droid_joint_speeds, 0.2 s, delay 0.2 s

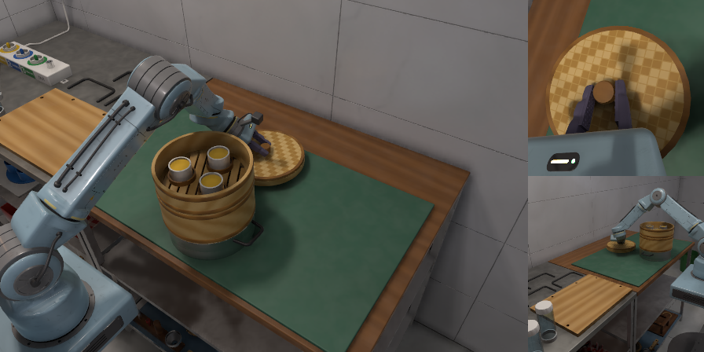R joints 14 54 29 92 -114 79 -71, 686 -98 67, 31 -71 -63, -91 -41 1, 29. Torso joints 480. Camera -89 -676 865, 59 44 -68, 58 -81 -3

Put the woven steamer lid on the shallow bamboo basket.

[0.01, -0.38, 0.01, -0.08, 0.34, 0.03, -0.45, 0.74, -0.001]
